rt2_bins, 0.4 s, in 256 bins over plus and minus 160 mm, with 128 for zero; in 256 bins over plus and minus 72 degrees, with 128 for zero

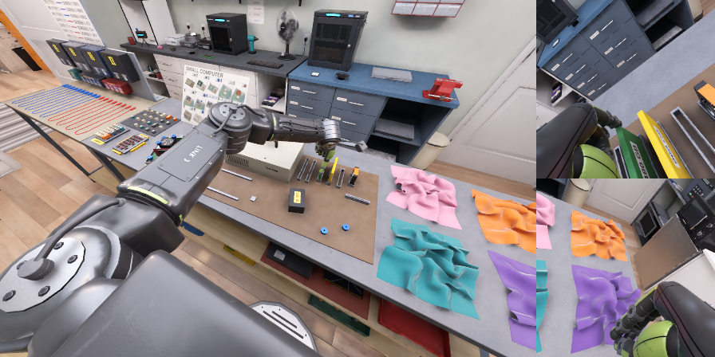R 348 -470 219, 0 0 -100, 82 -57 0, 0, tips 14 43 123, 24 50 125, 6 51 126, -10 41 60, -21 40 55. L 675 84 76, 0 1 -100, -100 -6 0, 72, tips 14 12 123, 15 -106 124, 6 -44 74, -10 -41 66, -21 -39 59. Base. Head 28 48. Camera 93 35 573, 59 32 -74, 47 -88 0

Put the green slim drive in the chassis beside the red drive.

0 128 128 128 128 128 128 255 128 128 128 128 128 128 128 128 128 128 128 128 128 128 128 128 128 128 128 128 128 109 128 122 129 128 137 129 128 128 128 128 128 128 128 128 128 128 128 128 128 128
